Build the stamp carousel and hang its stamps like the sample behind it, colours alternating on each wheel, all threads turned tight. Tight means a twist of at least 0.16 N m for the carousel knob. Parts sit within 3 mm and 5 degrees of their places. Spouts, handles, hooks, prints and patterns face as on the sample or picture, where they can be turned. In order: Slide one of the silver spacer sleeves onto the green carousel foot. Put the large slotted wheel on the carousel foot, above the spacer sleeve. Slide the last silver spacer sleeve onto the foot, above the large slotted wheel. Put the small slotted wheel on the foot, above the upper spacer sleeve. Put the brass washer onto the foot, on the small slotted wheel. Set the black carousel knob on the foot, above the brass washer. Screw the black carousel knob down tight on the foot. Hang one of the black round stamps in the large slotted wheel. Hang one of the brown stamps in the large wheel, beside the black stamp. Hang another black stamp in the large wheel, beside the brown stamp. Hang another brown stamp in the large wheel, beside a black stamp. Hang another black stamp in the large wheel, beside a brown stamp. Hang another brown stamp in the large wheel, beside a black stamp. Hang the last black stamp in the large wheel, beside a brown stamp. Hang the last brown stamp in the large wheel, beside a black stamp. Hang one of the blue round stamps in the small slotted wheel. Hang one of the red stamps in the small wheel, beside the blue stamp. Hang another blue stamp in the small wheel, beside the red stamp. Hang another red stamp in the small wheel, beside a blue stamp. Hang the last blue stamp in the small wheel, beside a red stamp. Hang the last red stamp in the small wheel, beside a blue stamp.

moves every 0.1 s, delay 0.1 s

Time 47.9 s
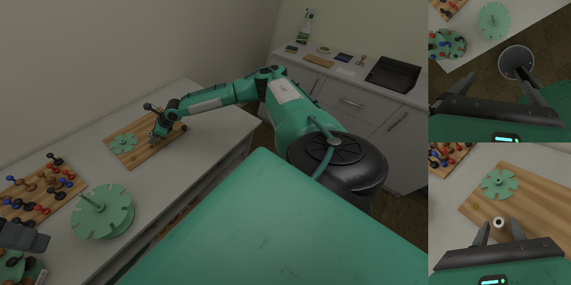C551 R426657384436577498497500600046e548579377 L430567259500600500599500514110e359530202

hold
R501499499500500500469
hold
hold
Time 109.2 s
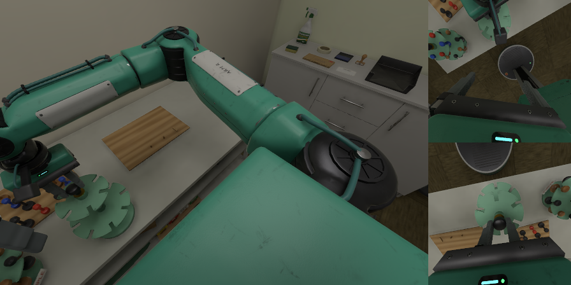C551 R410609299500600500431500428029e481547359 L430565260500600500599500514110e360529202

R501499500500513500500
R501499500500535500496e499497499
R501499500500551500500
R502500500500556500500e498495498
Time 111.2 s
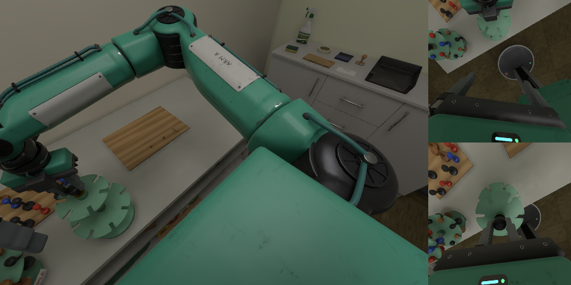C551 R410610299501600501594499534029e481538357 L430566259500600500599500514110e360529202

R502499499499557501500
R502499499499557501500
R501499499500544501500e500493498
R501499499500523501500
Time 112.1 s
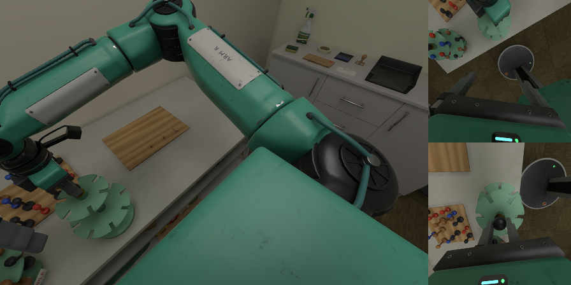C551 R410609299501600500584499446029e481533355 L430566259500600500599500514110e360529202

hold
hold
R502499500500489500500
R502499500500468500500
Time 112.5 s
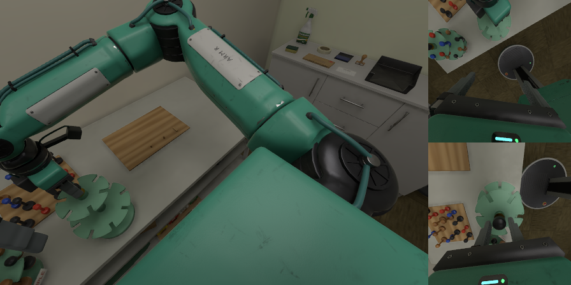C551 R410609299500600500584500446039e481533356 L430566260500600500599500514110e360529202

R501500500500452500500
R501500500500446500500e500508502
R502499500500446500500
R502498500501446501500
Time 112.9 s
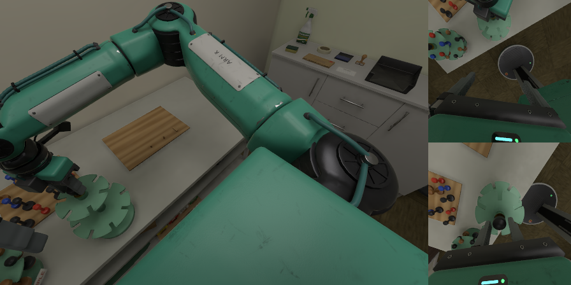C551 R410610299501600500600499502039e481536356 L430566260500600500599500514110e360529202

R501499500500446501500e500508502
R501500500500446500500
R501500500500446500500
R502500500501446500500e499508501
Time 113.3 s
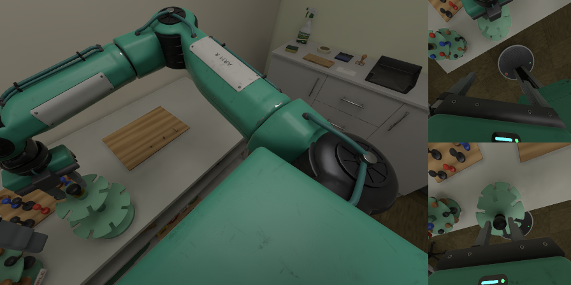C551 R410609299500600500569500572039e481539357 L430566260500600500599500514110e360529202

R502499500501446500500
R502499499500446500500
R501499500500446500500e500506501
R501499501501446500500
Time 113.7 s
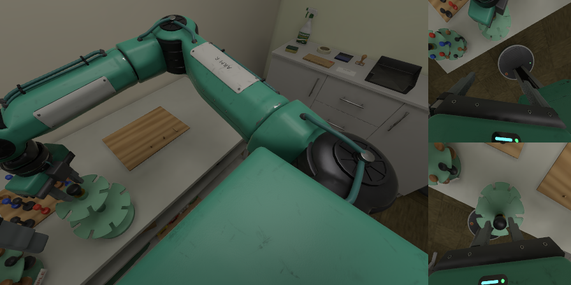C551 R410610299500600500499500600039e481543358 L430566260500600500599500514110e360529202

R501499500501446500500
R502500499500446500500e499505500
R502499499500446500500
R501499500500446500500
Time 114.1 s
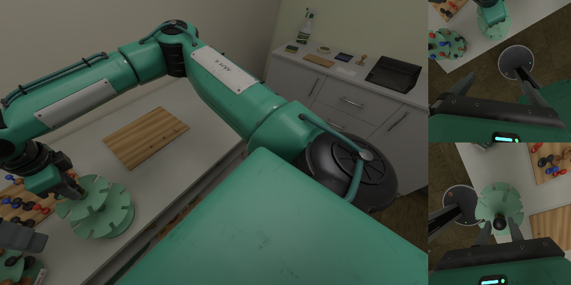C551 R410610299500600500429500570039e481544358 L430566260500600500599500514110e360529202

R501499500500446500500e499506500
R501499500500446500500
R502499500500446501500
R502499500500446501500e501504501
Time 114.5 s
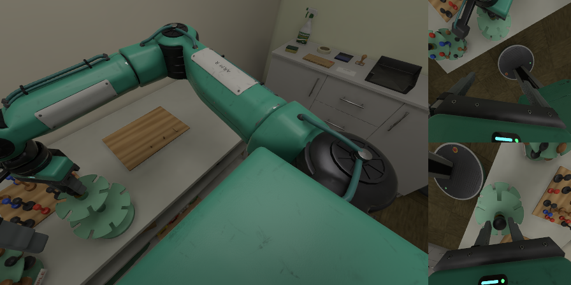C551 R410610299501600500400501499039e481546358 L430566260500600500599500514110e360529202

R502499500501457500500
R501499499501478500500
hold
hold
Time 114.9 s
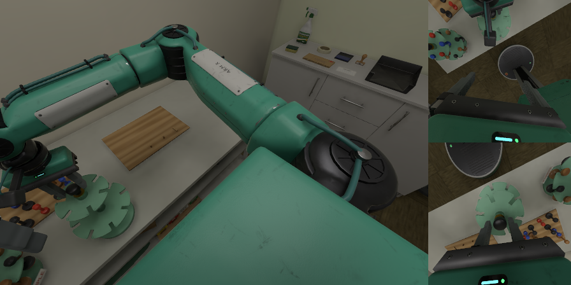C551 R410609299500600500417500444039e481546358 L430565260500600500599500514110e360529202

R502499500500500500489
hold
hold
hold
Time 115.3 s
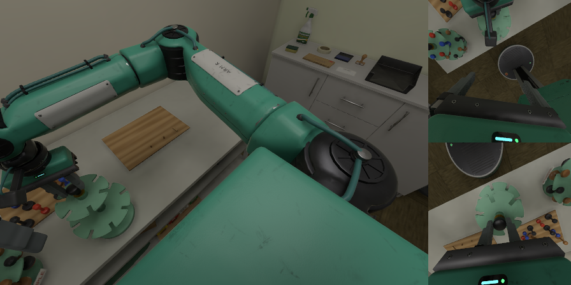C551 R410609299500600500417500444029e481546358 L430565260500600500599500514110e360529202

R501499500500512500497
R501499500500533500500
R501499500500548501500e500498500
R501499500500553501500
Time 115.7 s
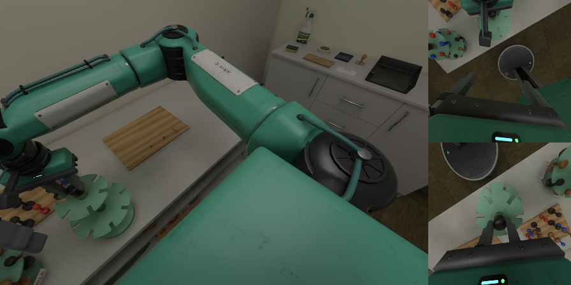C551 R410609299500600500407500462029e481547358 L430565260500600500599500514110e360529202

R502499500500553500500e501494500
R502499500499553500500
R502499500499553500500
R502499500500554500500e500497500
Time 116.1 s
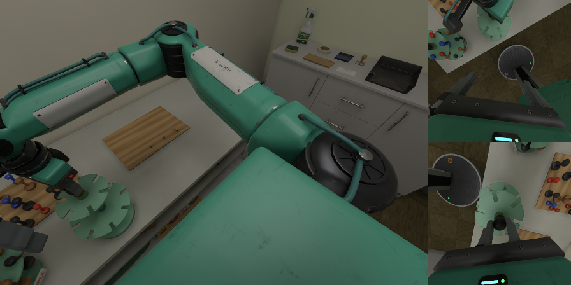C551 R410609299500600500407500537029e481544358 L430565260500600500599500514110e360529202

R502499500500554500500
R502499500500553500500e500494499
R502499500500553500500
R503499500500553500500
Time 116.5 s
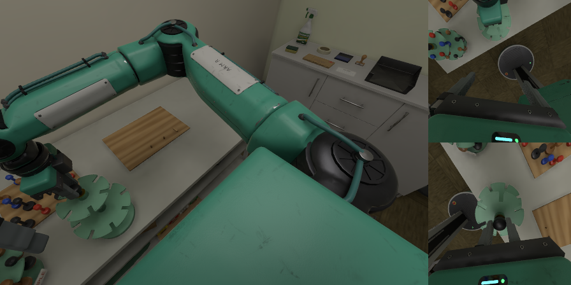C551 R410610299500600500459500591029e481543358 L430566259500600500599500514110e360529202

R503499500500554500500e500494499
R503499499500554500500
R503499499500553500500
R503499499499553500500e500495499
